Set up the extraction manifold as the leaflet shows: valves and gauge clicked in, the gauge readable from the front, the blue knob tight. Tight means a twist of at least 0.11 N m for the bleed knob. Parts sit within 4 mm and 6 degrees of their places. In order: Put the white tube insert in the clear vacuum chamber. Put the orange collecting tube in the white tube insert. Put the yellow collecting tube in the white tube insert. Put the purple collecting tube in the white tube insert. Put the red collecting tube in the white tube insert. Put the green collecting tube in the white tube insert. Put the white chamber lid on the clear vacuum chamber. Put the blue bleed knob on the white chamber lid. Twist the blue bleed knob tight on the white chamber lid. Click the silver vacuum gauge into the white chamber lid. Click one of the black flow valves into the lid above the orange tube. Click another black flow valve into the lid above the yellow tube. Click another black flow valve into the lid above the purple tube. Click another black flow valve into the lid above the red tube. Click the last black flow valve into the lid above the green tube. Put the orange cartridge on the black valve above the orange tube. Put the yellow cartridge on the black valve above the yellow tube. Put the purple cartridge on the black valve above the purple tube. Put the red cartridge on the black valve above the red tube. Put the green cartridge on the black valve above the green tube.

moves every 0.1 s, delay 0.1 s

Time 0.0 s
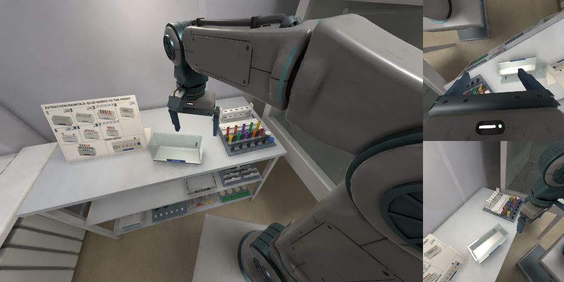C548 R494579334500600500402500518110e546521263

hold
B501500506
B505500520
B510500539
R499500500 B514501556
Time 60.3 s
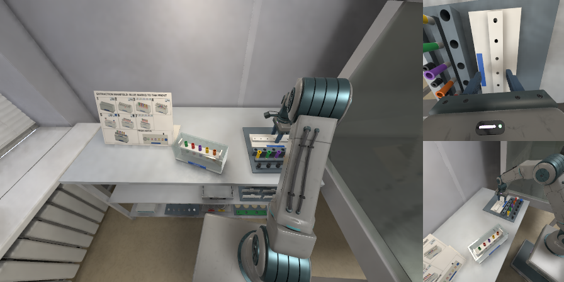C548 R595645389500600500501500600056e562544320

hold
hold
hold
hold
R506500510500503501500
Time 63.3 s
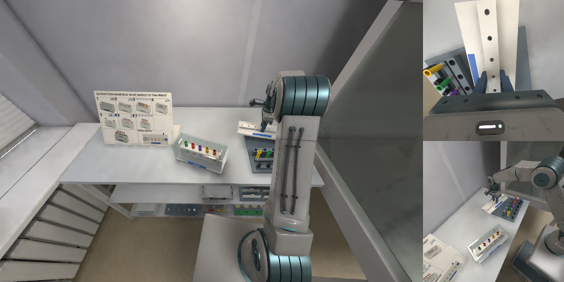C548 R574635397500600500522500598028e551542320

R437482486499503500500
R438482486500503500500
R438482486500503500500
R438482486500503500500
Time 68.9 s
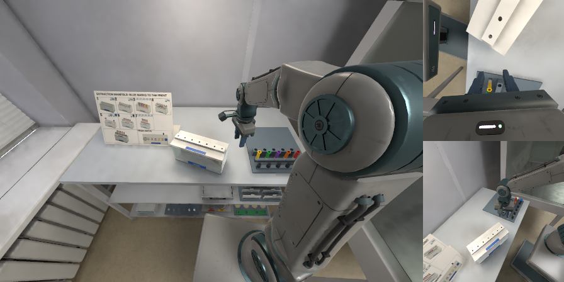C548 R540619358500600500467500594042e544523279

R568511493500472499500
R568511492500471499500
R569510492500471499500
R569511492500471499500
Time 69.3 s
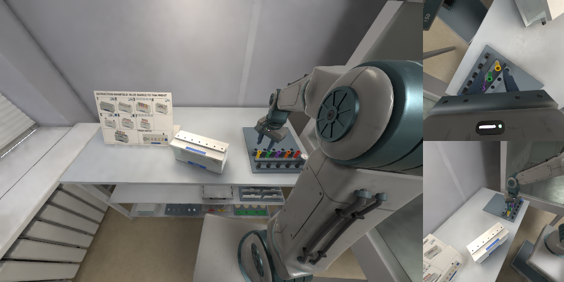C548 R568624355500600500433500574042e549523280

R568511493500471499500
R568511493500471500500
R568511493500470500500
R564512493500470499500
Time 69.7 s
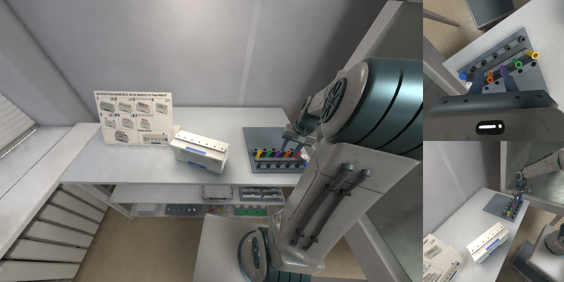C548 R597628351500600500409500541042e556526288

R556512494500472499500e522511522
R545512495500478499500
R532512496500488499500
R520510497
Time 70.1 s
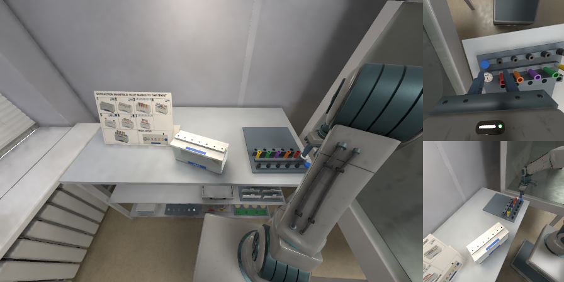C548 R620633349500600500400500504042e565530297

R508505499
R502501501500500500500
hold
hold
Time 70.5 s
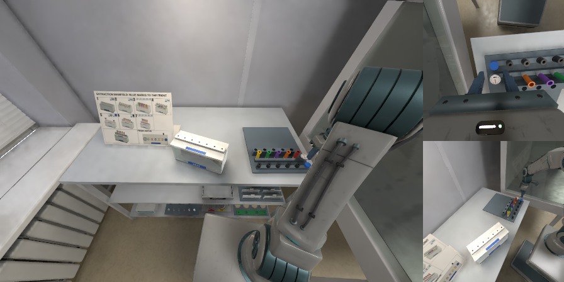C548 R625636348500600500400500500042e568532299

hold
hold
hold
R499510499
R498521499
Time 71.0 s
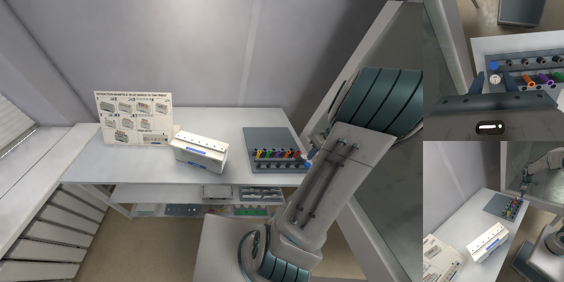C548 R625636348500600500400500500042e568532299

R499529500
R500530500
R500526499
R500520500
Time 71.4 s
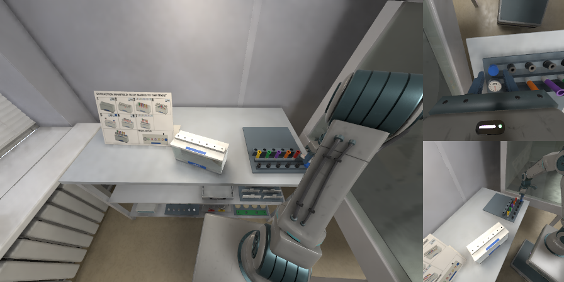C548 R625646348500600500400500500042e571535304

R500511500
hold
hold
R500500500500500500460
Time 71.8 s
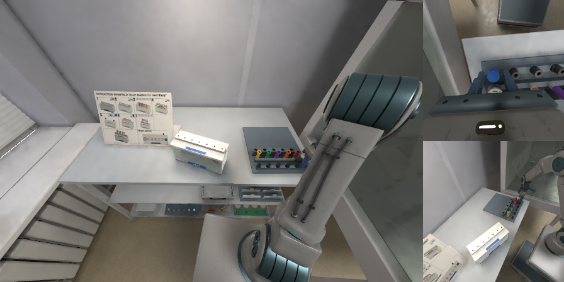C548 R625651348500600500400500500042e572537306

R500500500500500500460
R500500500500500500463
hold
hold
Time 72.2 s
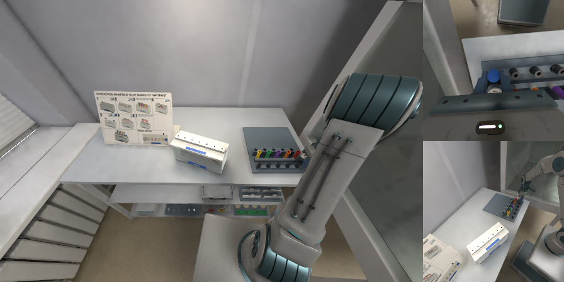C548 R625651348500600500400500500026e572537306

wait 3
R499486500
R497472500500499500500
R487463501500495500500
R476464501500490500500
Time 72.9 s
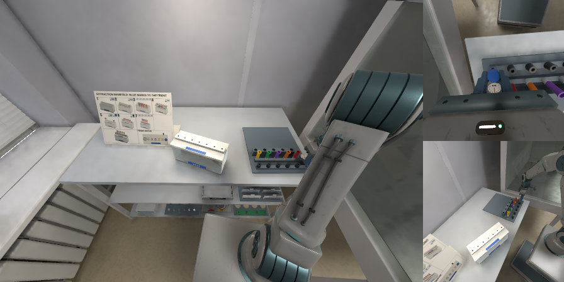C548 R624644348500600500400500499026e571535303

R467471502500480500500
R463478501500472500500
R458485502500467500500
R453487503500466500500
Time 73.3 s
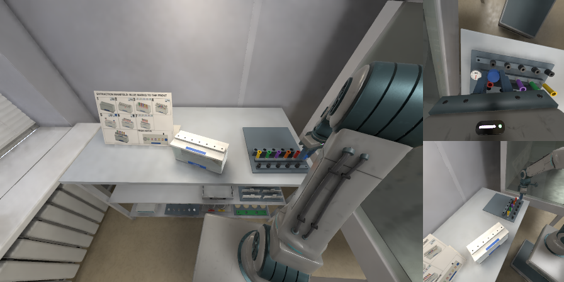C548 R610633349501600500405501469026e563528293

R449488502500466500500
R449489502499466501500
R449489502499467501500
R449489503500467501500
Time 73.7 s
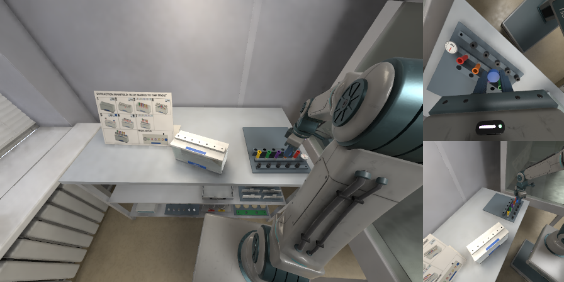C548 R590628350500600500431500427026e557525284

R449488503500466500500
R449488502500466500500
R449489502500467501500
R449489502500467501500
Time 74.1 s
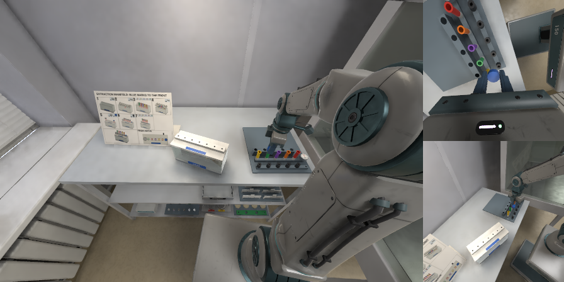C548 R569624351501600500473500404026e552523277

R449489503500466501500
R449489503500466500500
R449489502500467500500
R450489502500467501500
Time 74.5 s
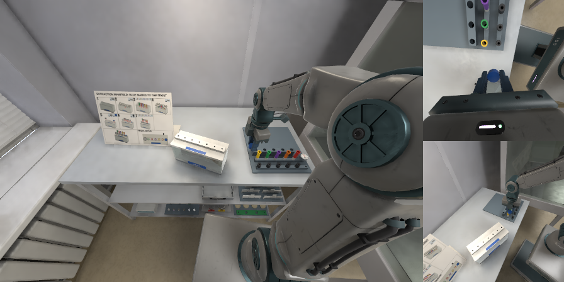C548 R548619352501600500521500402026e549522273

R452490502500466501500
R455492502500467501500
R461494502500469500500
R468498501500474500500
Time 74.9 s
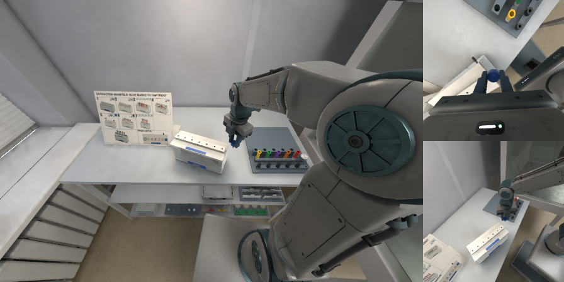C548 R528615353500600500564500423026e546522274

R476503501500484500500
R482508501
R490506501
R496503500500500501500
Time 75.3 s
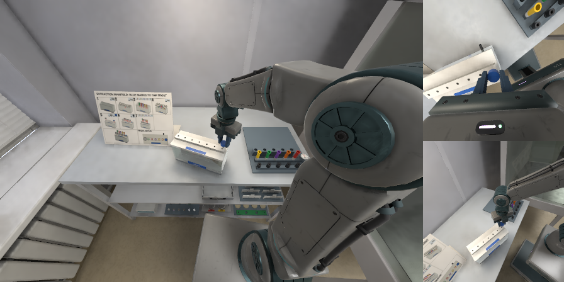C548 R519617353500600500578500437026e545523277

hold
hold
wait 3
R500501500
R499503499
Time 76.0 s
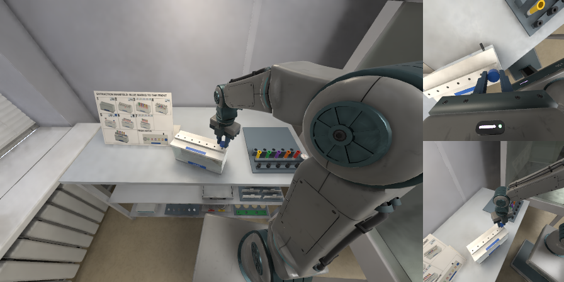C548 R518617353500600500578500437026e544523278

R499505499
R500505499500500499500
R500505500
R500506500
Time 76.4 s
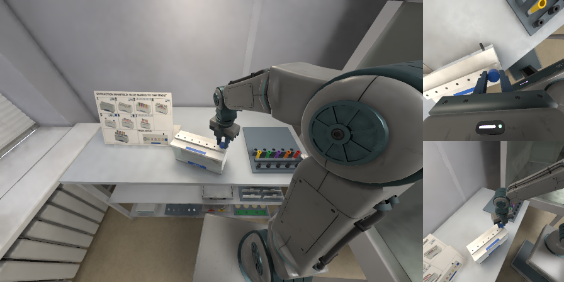C548 R518619353500600500578500437026e544523278

R500506500
R500505500
R500504499
hold
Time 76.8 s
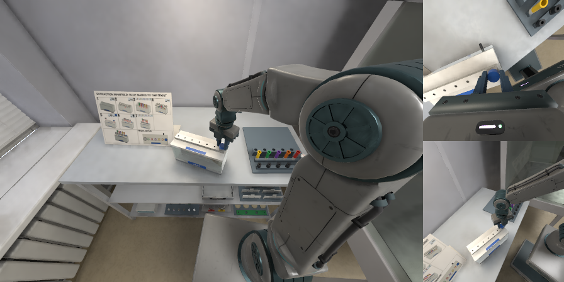C548 R518621353500600500578500437026e544523279

R500500500
hold
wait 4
R500500499500502500500
R500500499500513500500
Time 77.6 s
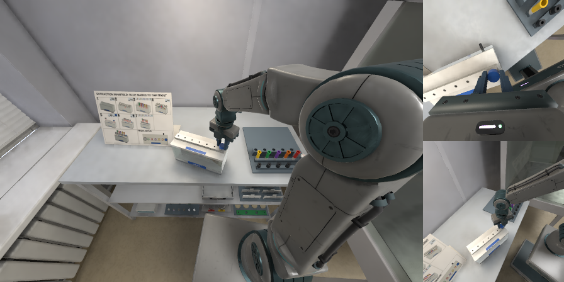C548 R518621353500600500578500437026e544523279

R500500499500527501500
R500500499500541501500
R500500500500550501500
R499500500500555501500
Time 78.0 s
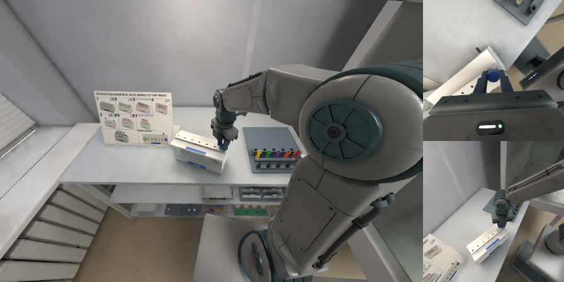C548 R518621353500600500552500415026e544523279

R499500500500556501500
R500500500500556501500
R500500500500555500500
R500500500500555501500
